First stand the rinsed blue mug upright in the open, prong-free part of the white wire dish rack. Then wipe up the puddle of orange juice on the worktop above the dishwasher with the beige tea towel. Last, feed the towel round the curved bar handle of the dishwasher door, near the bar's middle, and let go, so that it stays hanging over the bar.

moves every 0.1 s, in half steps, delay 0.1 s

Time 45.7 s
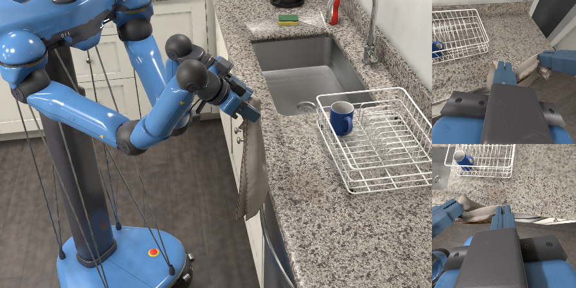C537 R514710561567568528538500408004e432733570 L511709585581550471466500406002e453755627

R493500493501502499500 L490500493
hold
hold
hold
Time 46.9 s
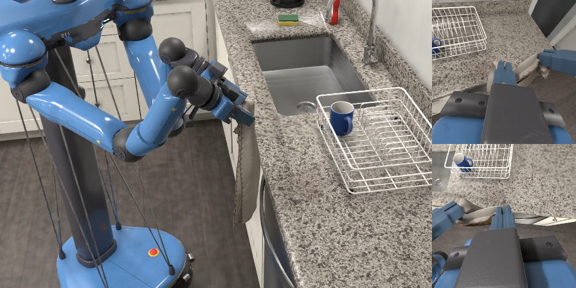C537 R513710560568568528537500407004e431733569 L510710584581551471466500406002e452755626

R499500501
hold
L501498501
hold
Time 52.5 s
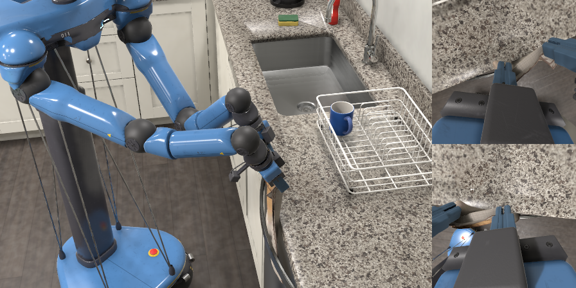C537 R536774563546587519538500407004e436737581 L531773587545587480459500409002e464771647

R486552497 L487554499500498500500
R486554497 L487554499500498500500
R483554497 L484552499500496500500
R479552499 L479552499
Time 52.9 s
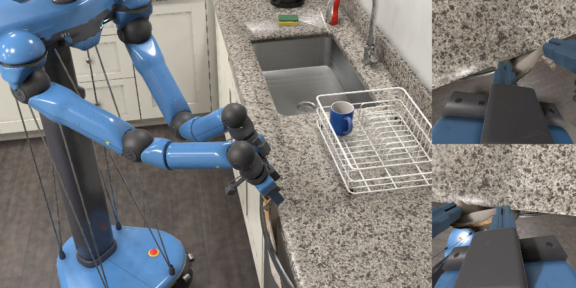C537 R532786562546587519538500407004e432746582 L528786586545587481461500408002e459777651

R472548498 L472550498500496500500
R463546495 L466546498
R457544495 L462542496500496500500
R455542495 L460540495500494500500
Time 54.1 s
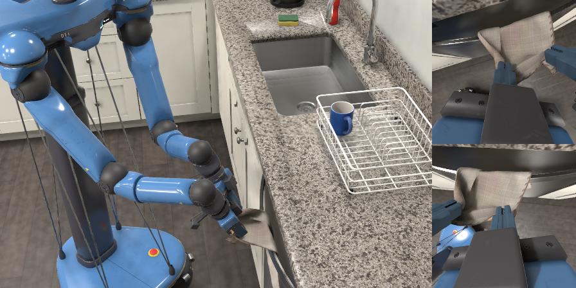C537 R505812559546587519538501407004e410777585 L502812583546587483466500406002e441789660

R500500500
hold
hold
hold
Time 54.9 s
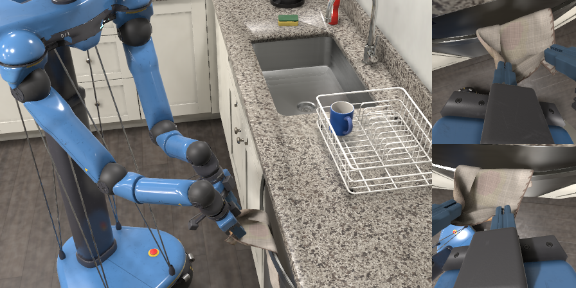C537 R506812559545587519538501407004e410776585 L503812583546587483466500406002e441789660

hold
R487526499 L489524500
R477552498 L479552499
R476562499 L477562498
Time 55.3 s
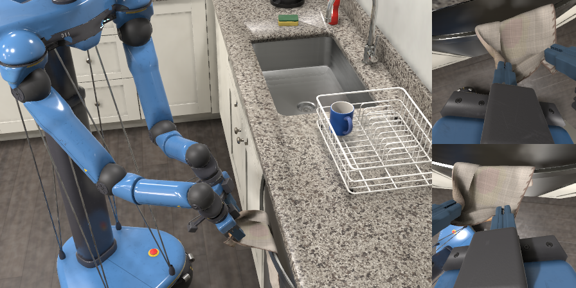C537 R503818559545587519538501407004e407779586 L500818583546587483466500406002e440790661

R480560498 L480560498
R489562500 L490560499
R501560501 L500560500
R511558503 L511558503
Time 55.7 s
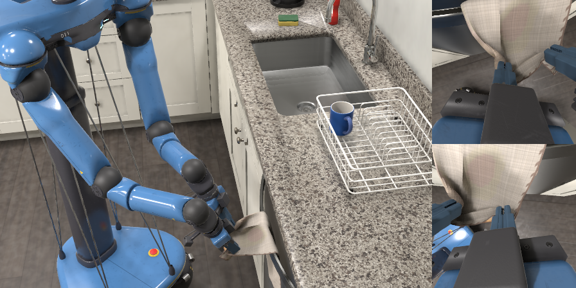C537 R501832559545587519538501407004e405781586 L498832582546587483466500406002e438792664

R517554503 L518554504
R523550502 L521552504
R523546502 L521546504
R513526501 L514526503
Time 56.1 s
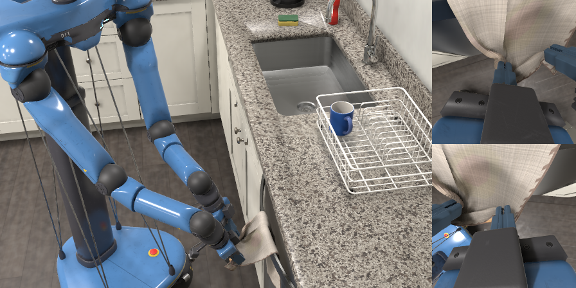C537 R506844559545587520538501407004e410776585 L503844583546587483466500406002e439792664

hold
R497500500
L497498500
hold
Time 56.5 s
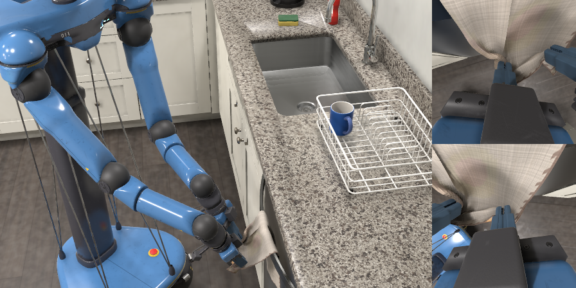C537 R506845559545587519538501407004e411776585 L503845583546587483466500406002e439792664

hold
hold
hold
R500498500500500500538 L500500500500500500540
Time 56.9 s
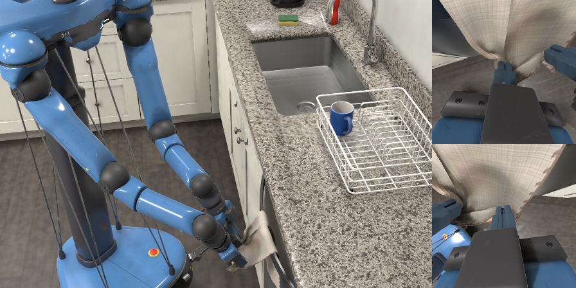C537 R506845559545587519538501407004e410776585 L503845583546587483466500406002e439792664

hold
hold
hold
hold
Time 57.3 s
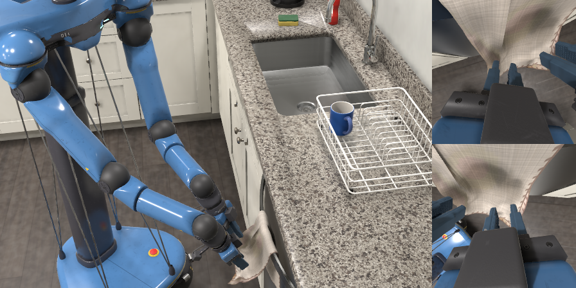C537 R506845559545587519538501407033e411776584 L503845583546587483466500406027e439792664

hold
R494496500 L493496502
R466484495500504500500 L465482505500504500500
R436468488500506500500 L435468507500510500500
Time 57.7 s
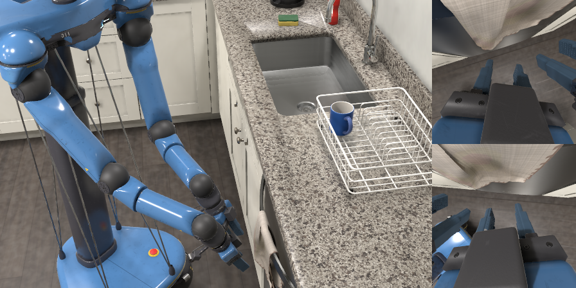C537 R503844559545587519537501407042e407779586 L500843584546587483465500407042e438793666

R423460487500508500500 L421460510500514500500
R422460489500508500500 L418460510500514500500
R422462489500508500500 L420462509500514500500
R430466489500508500500 L428466508500514500500
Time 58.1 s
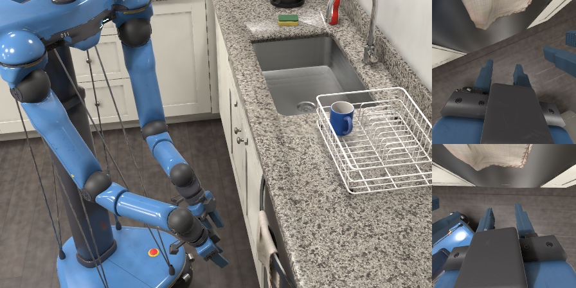C537 R486835556547587515531500405042e391790590 L482834586544587477455500411042e430796673

R457480492 L456480505
hold
hold
hold
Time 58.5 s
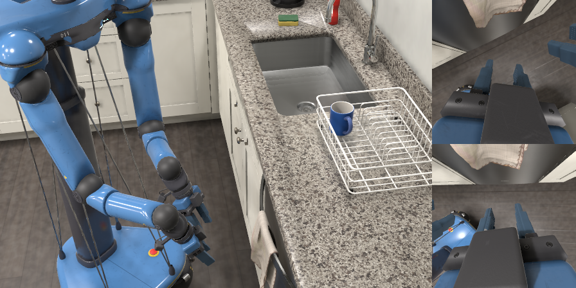C537 R480832555547587515529500404042e388792591 L476832586543587476452500412042e428797675

hold
hold
hold
hold
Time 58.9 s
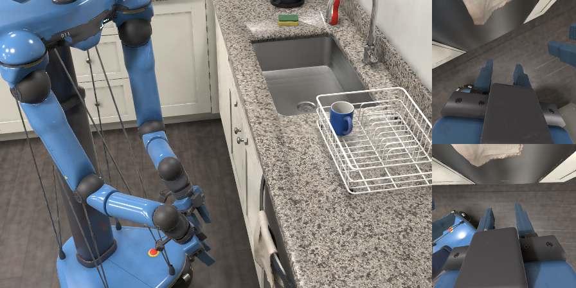C537 R480832555547587515529501404042e388792591 L476832586543587476452500412042e429797675

hold
hold
hold
hold
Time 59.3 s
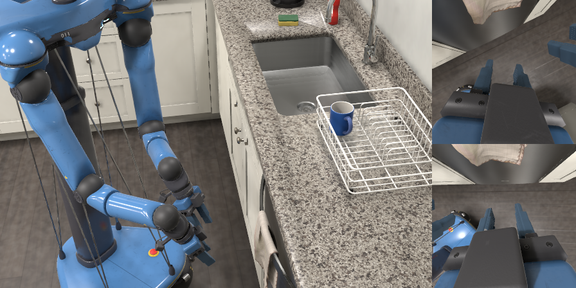C537 R480832555547587515529501404042e388792591 L477832586543587476452500412042e429797675

hold
hold
hold
hold
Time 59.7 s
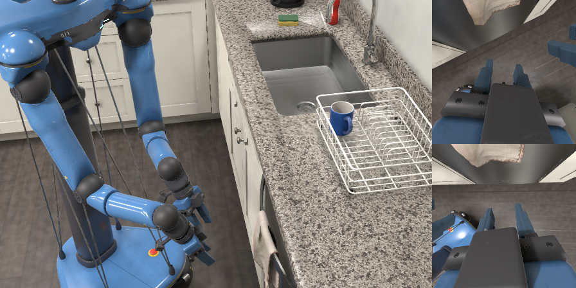C537 R480832555547587515529501404042e388792591 L477832586543587476452500412042e429797675

hold
hold
hold
hold
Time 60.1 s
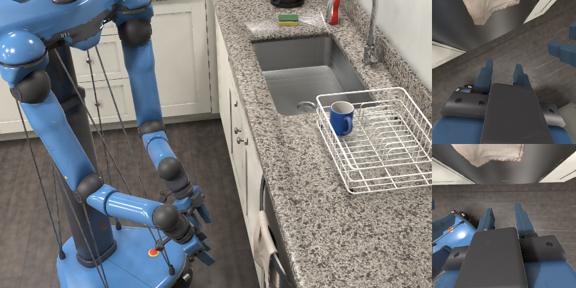C537 R480832555547587515529501404042e388792591 L477832586543587476452500412042e429797675

hold
hold
hold
hold
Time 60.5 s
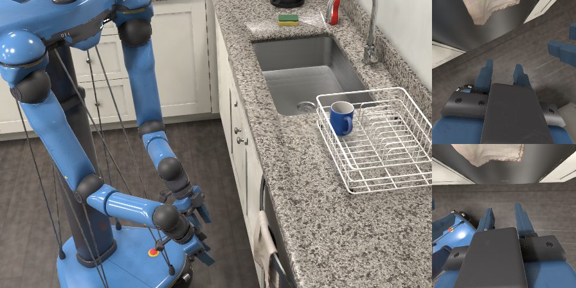C537 R480832555547587515529501404042e388792591 L477832586543587476452500412042e429797675

hold
hold
hold
hold
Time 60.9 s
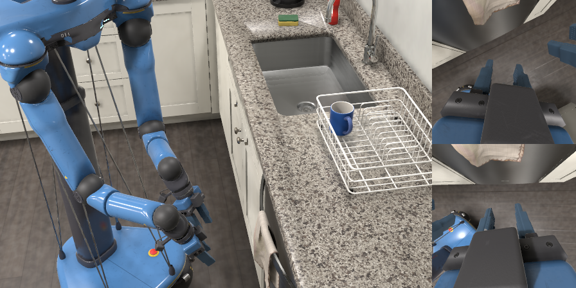C537 R480832555547587515529501404042e388792591 L477832586543587476452500412042e429797675

hold
hold
hold
hold
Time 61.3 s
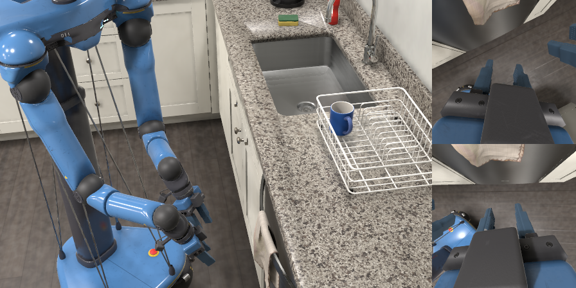C537 R480832555547587515529501404042e388792591 L477832586543587476452500412042e429797675

hold
hold
hold
hold
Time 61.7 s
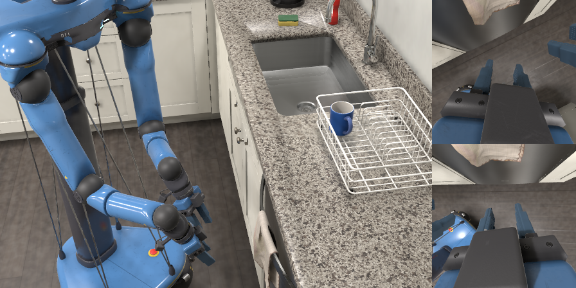C537 R480832555547587515529501404042e388792591 L477832586543587476452500412042e429797675

hold
hold
hold
hold
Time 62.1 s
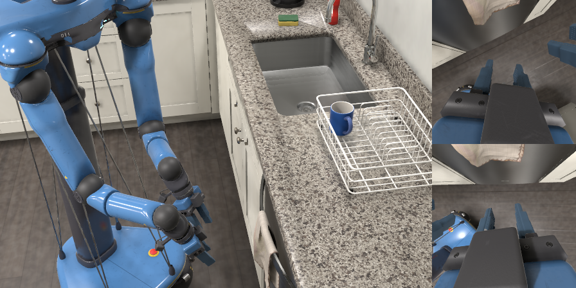C537 R480832555547587515529501404042e388792591 L477832586543587476452500412042e429797675

hold
hold
hold
hold
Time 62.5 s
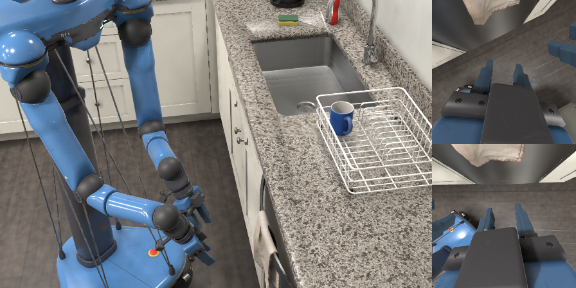C537 R480832555547587515529501404042e388792591 L477832586543587476452500412042e429797675

hold
hold
hold
hold
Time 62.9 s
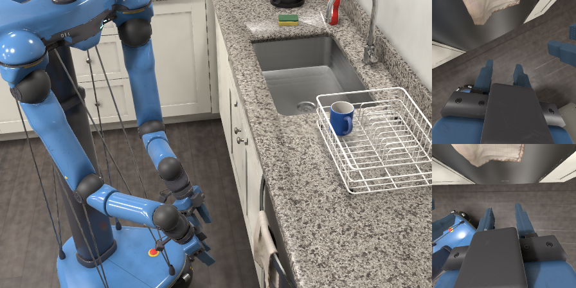C537 R480832555547587515529501404042e388792591 L477832586543587476452500412042e429797675

done
